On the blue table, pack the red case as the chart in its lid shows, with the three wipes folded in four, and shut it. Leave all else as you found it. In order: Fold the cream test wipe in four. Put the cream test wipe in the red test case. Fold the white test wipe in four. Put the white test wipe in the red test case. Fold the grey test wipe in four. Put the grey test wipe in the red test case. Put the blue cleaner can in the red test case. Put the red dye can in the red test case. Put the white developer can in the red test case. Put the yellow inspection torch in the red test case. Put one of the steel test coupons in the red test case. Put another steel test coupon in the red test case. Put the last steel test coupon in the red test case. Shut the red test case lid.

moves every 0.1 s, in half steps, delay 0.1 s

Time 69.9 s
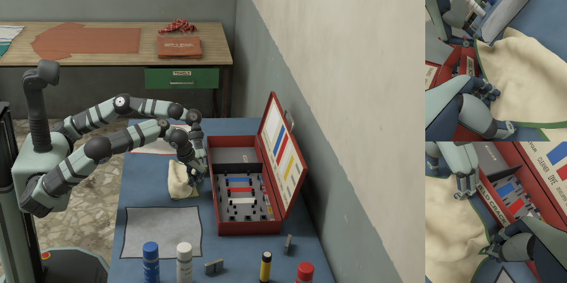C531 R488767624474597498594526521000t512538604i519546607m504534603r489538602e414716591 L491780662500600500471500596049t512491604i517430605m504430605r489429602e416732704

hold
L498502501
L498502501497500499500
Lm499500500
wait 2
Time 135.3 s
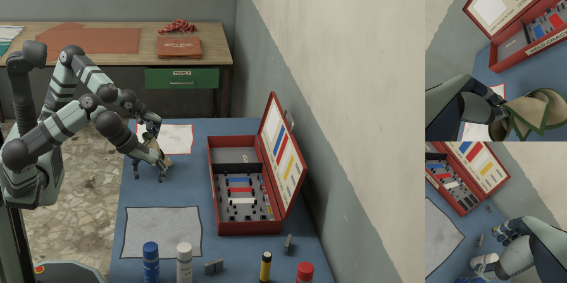C531 R460705541500600500600500508053t512507604i518572606m503573605r489573602e378681527 L451741660499600500419499441000t514470606i518457606m502460606r490462602e377672679

L509454500500522500500e497502526
L507454501500522500500
L505454497500522500500
L504456498500520500500e492500512
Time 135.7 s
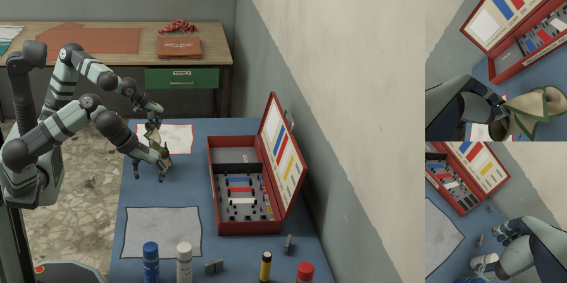C531 R460705541500600500600500508053t512507604i518572606m503573605r489573602e378681527 L454731660499600500410499456000t514469606i517456606m502460606r490462602e375672684

L502458499499520498500e500504520
L499462498500522500500e499504518
L498464496500522500500e494502511
L497464495500520500500
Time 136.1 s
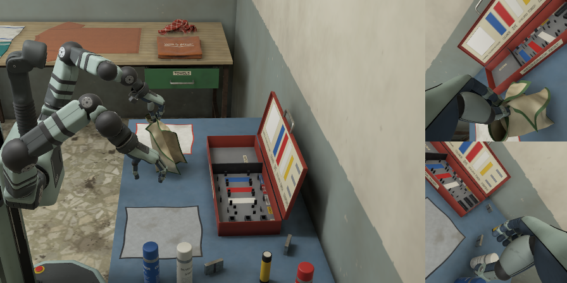C531 R460704542500600500600500508053t512507604i518572606m503573605r489573602e378681527 L455723659499600500404499471000t514469606i517456606m502460606r490462602e374672688

L497464495500520500500
L497468495499518498500e506504513
L498472496499516498500e510506513
L498474496500516500500
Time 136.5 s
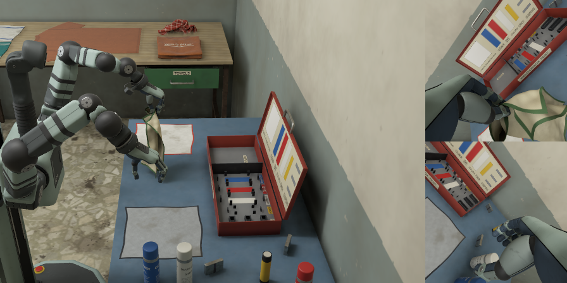C531 R460704541500600500600500508053t512507604i518572606m503573605r489573602e378681527 L455715657500600500401500485000t514469606i517456606m502460606r490462602e373672689

L497482497500512500500
L497492499
hold
hold
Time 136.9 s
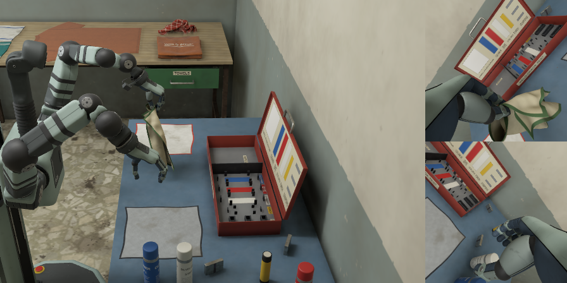C531 R460704541500600500600500508053t512507604i518572606m503573605r489573602e378681527 L455712657500600500400500492000t514469605i517456606m502461606r490462602e373673690

hold
hold
L496498502
hold
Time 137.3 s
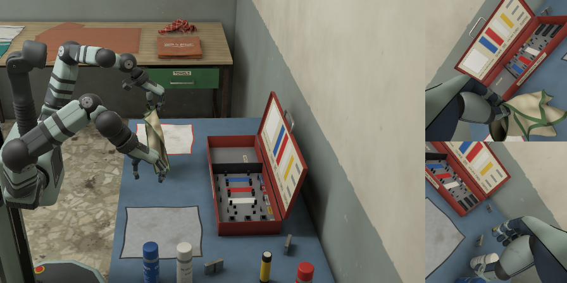C531 R460704541500600500600500508053t512507604i518572606m503573605r489573602e378681527 L455712657500600500400500492000t514469605i517456606m502461606r490462602e373673690

hold
hold
hold
hold
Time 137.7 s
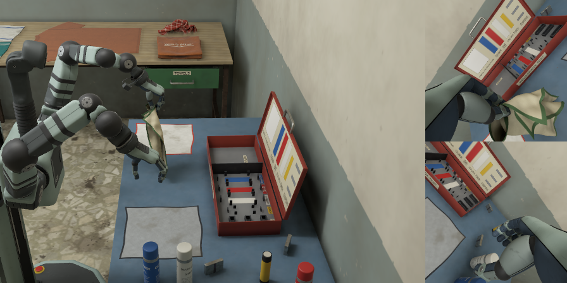C531 R460704541500600500600500508053t512507604i518572606m503573605r489573602e378681527 L455712657500600500400500492000t514469605i517456606m502461606r490462602e373672690

hold
hold
hold
hold
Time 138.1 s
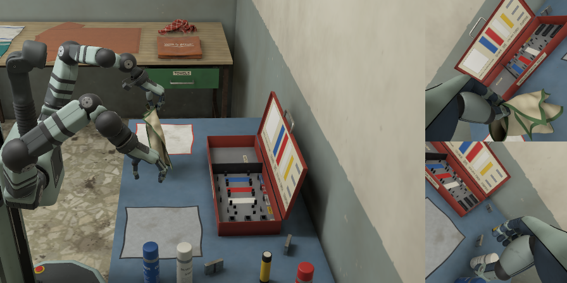C531 R460704541500600500600500508053t512507604i518572606m503573605r489573602e378681527 L455712657500600500400500492000t514469605i517456606m502461606r490462602e373672690

hold
hold
hold
hold
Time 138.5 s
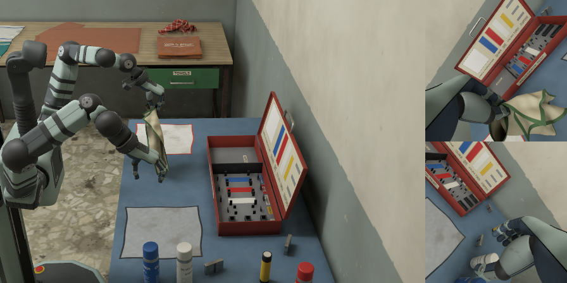C531 R460704541500600500600500508053t512507604i518572606m503573605r489573602e378681527 L455712657500600500400500492000t514469605i517456606m502461606r490462602e373672690

hold
hold
hold
hold
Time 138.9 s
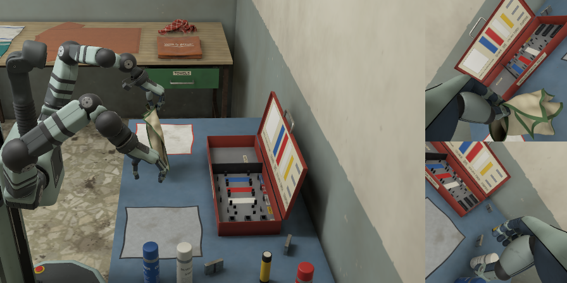C531 R460704541500600500600500508053t512507604i518572606m503573605r489573602e378681527 L455712657500600500400500492000t514469605i517456606m502461606r490462602e373672690

hold
hold
hold
hold
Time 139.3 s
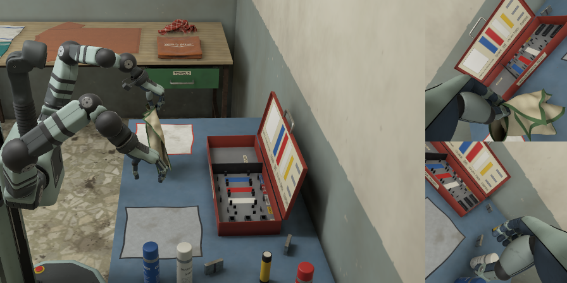C531 R460704541500600500600500508053t512507604i518572606m503573605r489573602e378681527 L455712657500600500400500492000t514469605i517456606m502461606r490462602e373672690

hold
hold
hold
hold
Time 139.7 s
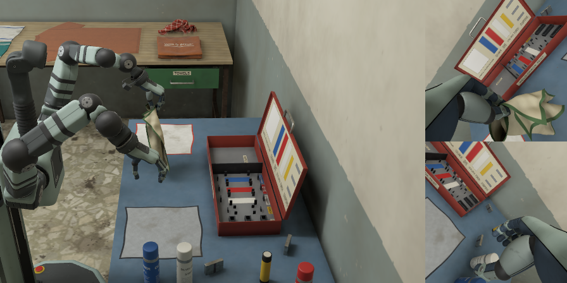C531 R460704541500600500600500508053t512507604i518572606m503573605r489573602e378681527 L455712657500600500400500492000t514469605i517456606m502461606r490462602e373672690

hold
hold
hold
hold
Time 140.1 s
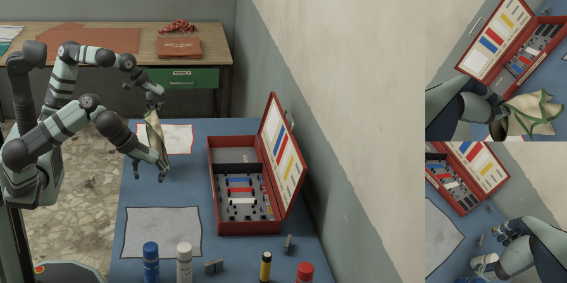C531 R460704541500600500600500508053t512507604i518572606m503573605r489573602e378681527 L455712657500600500400500492000t514469605i517456606m502461606r490462602e373672690

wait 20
B502501500
B509506500
B521513500
B533521500
